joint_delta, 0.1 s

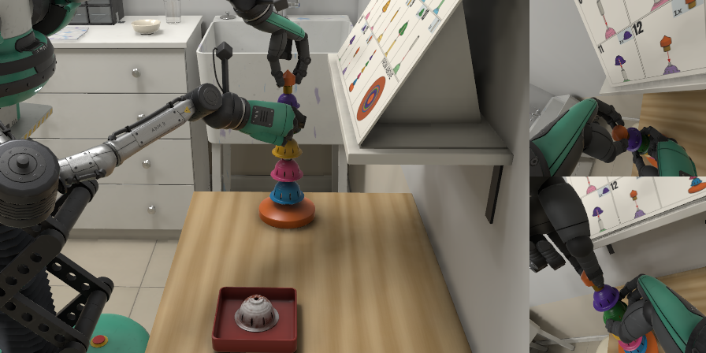R joints 53 39 -59 105 27 -39 103, 586 2 212, 22 81 -55, 96 -26 1, 21, tips 16 22 124, 16 71 125, 7 45 62, -10 43 56, -22 42 51. L joints 111 8 -99 73 69 -96 102, 589 7 304, 1 1 -100, -77 -63 -1, 21, tips 16 -29 124, 24 -64 125, 6 -65 125, -10 -40 61, -21 -40 55. Torso joints 255. Base. Camera 590 -1102 653, -4 89 -45, 100 4 -1

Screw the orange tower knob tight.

R501497497495502498498485t502543482i507458480m500499501r500499500l500500500 L505605503617482660290485t504459480i497520492m499521490r500500498l500500498 T499 B500500500
